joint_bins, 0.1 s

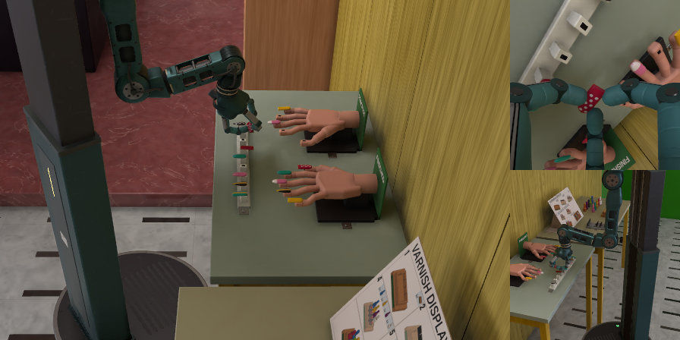R joints 24 -5 111 3 -113 1, 389 -122 89, 52 -18 -84, 76 -36 55, 18, tips 0 -18 136, 15 9 136, -14 8 135. Torso joints 811. Base. Camera -514 -1333 1151, 47 62 -63, 81 -59 3

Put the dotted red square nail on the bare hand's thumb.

125 136 120 110 128 99 6 128 128 128 128 128 128 128 128 128 128 128 128 128
